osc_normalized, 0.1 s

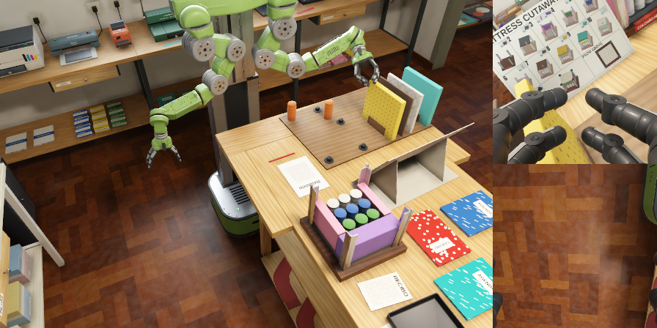R 128 -473 806, 2 -14 -99, 0 99 -14, 126, tips 18 -74 147, 18 74 147, -18 74 147, -18 -74 147. L 392 484 1120, 89 -21 -41, -39 -82 -43, 14, tips 19 16 146, 18 -14 146, -18 -15 146, -18 14 146. Base. Camera 1530 -565 2070, -67 25 -70, 40 92 -6

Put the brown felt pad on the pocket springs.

[0.000, 0.000, 0.000, 0.000, 0.000, 0.000, -1.00, 0.000, 0.000, 0.000, 0.000, 0.000, 0.000, 0.000, 0.000, 0.000, 0.000, 0.000, 0.000, -0.113, 0.065, 0.004, -0.066, -0.054, 0.061, 0.75, 0.000, 0.000, 0.000, 0.000, 0.000, 0.000, 0.000, 0.000, 0.000, 0.000, 0.000, 0.000, 0.000, 0.000, 0.000]
